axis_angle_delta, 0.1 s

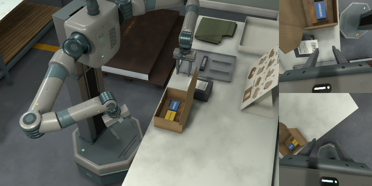R 455 -335 981, 17 20 -97, -55 -79 -26, 84. L 483 254 935, 0 -1 -100, -98 -21 0, 60. Base. Camera 1109 -1142 2290, -40 58 -71, 84 54 -4

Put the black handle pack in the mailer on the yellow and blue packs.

right position: 0.0 0.0 0.0
left position: -1.0 8.3 -0.1; rotation: 0.53 0.49 0.70 0.7
base: 0.0 0.0 0.0
